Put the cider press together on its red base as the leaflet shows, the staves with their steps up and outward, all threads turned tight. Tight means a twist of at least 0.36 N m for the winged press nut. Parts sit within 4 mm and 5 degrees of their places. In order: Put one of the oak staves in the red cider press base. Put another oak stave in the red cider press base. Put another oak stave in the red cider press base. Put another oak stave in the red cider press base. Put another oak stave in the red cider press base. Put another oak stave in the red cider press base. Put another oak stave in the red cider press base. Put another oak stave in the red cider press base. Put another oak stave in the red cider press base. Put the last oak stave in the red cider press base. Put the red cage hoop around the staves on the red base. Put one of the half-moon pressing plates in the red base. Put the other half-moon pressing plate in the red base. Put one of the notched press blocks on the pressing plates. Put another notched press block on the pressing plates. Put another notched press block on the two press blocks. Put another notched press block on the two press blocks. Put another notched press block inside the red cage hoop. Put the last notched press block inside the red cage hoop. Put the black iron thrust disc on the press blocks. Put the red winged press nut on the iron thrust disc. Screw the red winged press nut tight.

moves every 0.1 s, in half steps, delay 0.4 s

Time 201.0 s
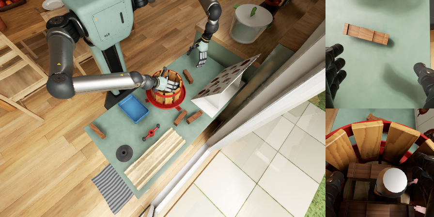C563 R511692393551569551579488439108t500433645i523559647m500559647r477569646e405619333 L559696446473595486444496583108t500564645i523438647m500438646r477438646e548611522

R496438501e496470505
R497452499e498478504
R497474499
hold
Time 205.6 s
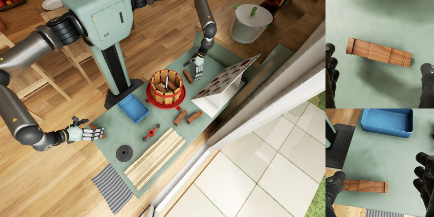C563 R408696320548569554582487444108t500436645i523562646m500562647r477562646e335619342 L556715434473595487444496583126t500576645i523426647m500426647r477426646e551617508

L501526502t500493500i500507500m500507500r500508500
L501530502t500491500i500510500m500509500r500510500
L501526502498500501500t500490500i500510500m500510500r500510500
L499516503t500491500i500510500m500510500r500510500
R499498503 Lt500497500i500502500m500510500r500510500
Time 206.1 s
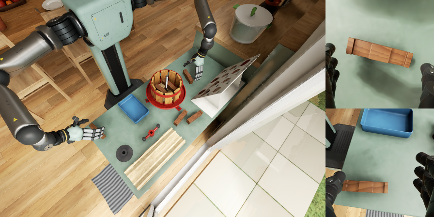C563 R409696320548569554582487444108t500436645i523562646m500562647r477562646e335619342 L556716434473595487444496583126t500575645i523427647m500427647r477427647e551617508

Lt500503500i500500501m500499500r500499500
Lt500499501i500502500m500497500r500498500
Lt500496502i500504501m500498501r500498501
hold
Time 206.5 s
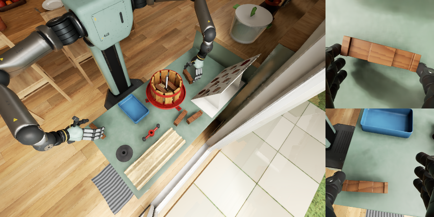C563 R409696320548569554582487444108t500436645i523562646m500562647r477562646e335619342 L556721434472595487444496583108t500565645i523437647m500440647r477440647e551620507

Lt500492501i500506501m500504500r500504500
Li500507501
hold
Li500509501m500502500r500502500
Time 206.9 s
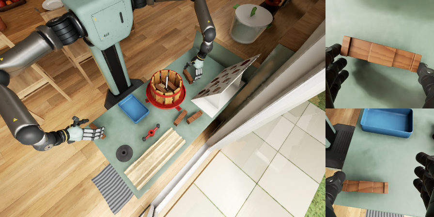C563 R409696320548569554582487444108t500436645i523562646m500562647r477562646e335619342 L556722434473595486444496583108t500566646i523437647m500440647r477441647e551620507

L498498501i500510501
hold
Lt500493501m500501500r500501500
Lt500491501i500511501m500502500r500502500
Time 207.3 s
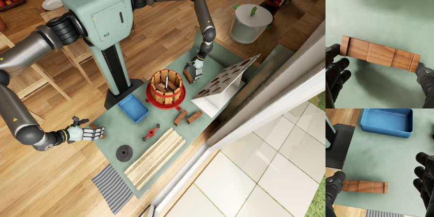C563 R409696320548569554582487444108t500436645i523562646m500562647r477562646e335619342 L556722434473595487444496583102t500564646i523436646m500444647r477445647e551620507

L499494503
L497476502500502500500t500489501i500514502m500504500r500504500
L492452498500504500500i500515502m500504500r500504500
L474424493501512497500
L455402489501522497500
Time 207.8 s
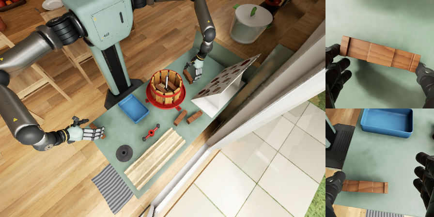C563 R409696320548569554582487444108t500436645i523562646m500562647r477562646e335619342 L556722434473595487444496583100t500563646i523436646m500446647r477447647e551620507

L444392487501528497500e494446487
L440394484502530496500e490428478
L439394483503532498500e486418471
L439394483502532499500e480414465
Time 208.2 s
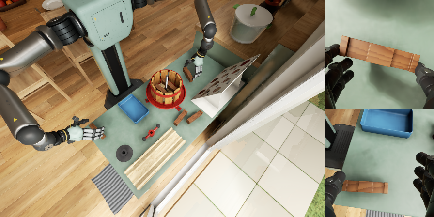C563 R409696320548569554582487444108t500436645i523562646m500562647r477562646e335619342 L554712433473595488448496585095t500562645i523436646m500450647r477451647e551616508

L436396479502532499500e471406459
L436400475503534501500e467412450
L434408461503540501500e458414432
L434414445502548503500e451418413
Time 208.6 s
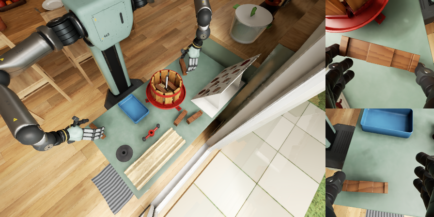C563 R409696320548569554582487444108t500436645i523562646m500562647r477562646e335620342 L541689429474596495468497595095t500562645i523436646m500450647r477451647e549602505

L433432429503552505500e444434391
L433448415503556505500e424436373
L438472404504558507500e411452360
L446496402503556508500e411480360
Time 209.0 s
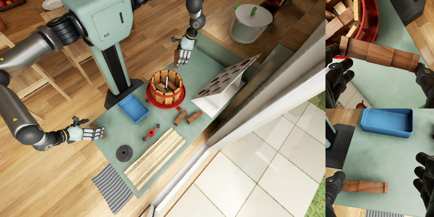C563 R409696320548569554582487444108t500436645i523562646m500562647r477562646e335620342 L527667423475597503495496600095t500562645i523436646m500450647r477451647e541582495

L460538421501544509500e442522381
L475572447500530507500e476548411
L489574476499516503500
L497556495
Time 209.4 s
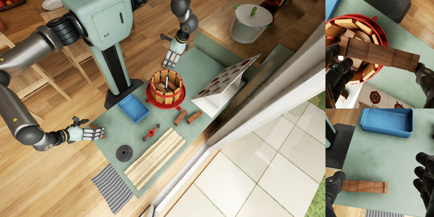C563 R409696320548569554582487444108t500436645i523562646m500562647r477562646e335620342 L513656405475595517537493593095t500562645i523436646m500450647r477451647e525568469

L500526504
hold
hold
L498498501
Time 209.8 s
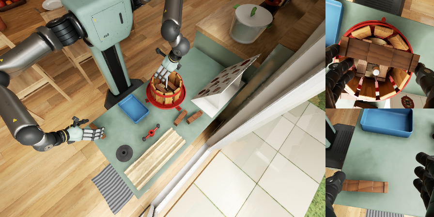C563 R409696320548569554582487444108t500436645i523562646m500562647r477562646e335620342 L507668391476594525559494581095t500562645i523436646m500450647r477451647e518575449

L501502502
L507522503499498503500
L509540503499498506500
L507544503
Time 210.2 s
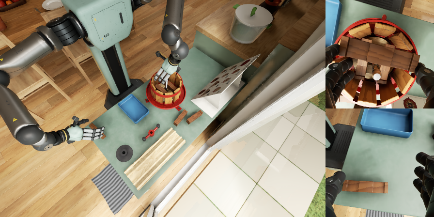C563 R409696320548569554582487444108t500436645i523562646m500562647r477562646e335620342 L507672391476594524559495581095t500562645i523436646m500450647r477451647e519577449

L504538502
R499498503 L499532503
L498526504
L496526505t500491501i500516502
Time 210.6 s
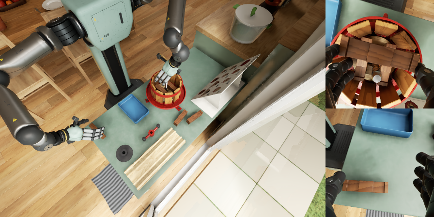C563 R409696320548569554582487444108t500436645i523562646m500562647r477562646e335620342 L507676391474594523558496581095t500562645i523436646m500450647r477451647e522580448

L496530505
L496518505
L499504503
L499498503
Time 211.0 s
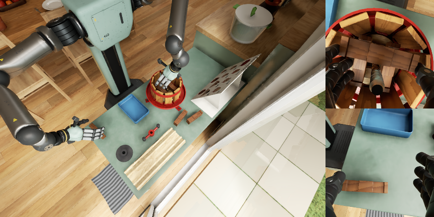C563 R409696320548569554582487444108t500436645i523562646m500562647r477562646e335620342 L508684391473594523558496581095t500562645i523436646m500450647r477451647e524585447

hold
hold
hold
L501498504
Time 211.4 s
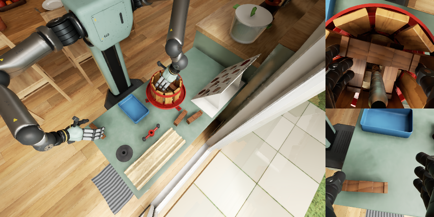C563 R409696320548569554582487444108t500436645i523562646m500562647r477562646e335620342 L507688391473594523558496581095t500563645i523436646m500450647r477451647e525588446

hold
L501498504
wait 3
L499500503497498499500
L498500504496498498500
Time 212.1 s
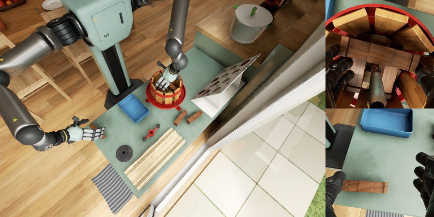C563 R409696320548569554582487444108t500436645i523562646m500562647r477562646e335620342 L507688392473594523558496581095t500563645i523436646m500450647r477451647e525588447

L498504504496500498500i500517502
L499506503
L499508503
L501508502
L501510502
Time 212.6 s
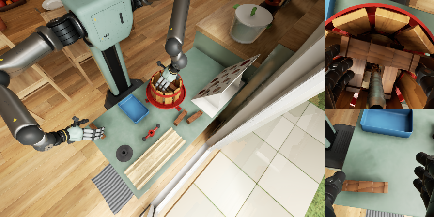C563 R409696320548569554582487444108t500436645i523562646m500562647r477562646e335620342 L507689392474594521558497582095t500563645i523436646m500450647r477451647e526588448

L499508503
hold
hold
Lt500495501i500508502
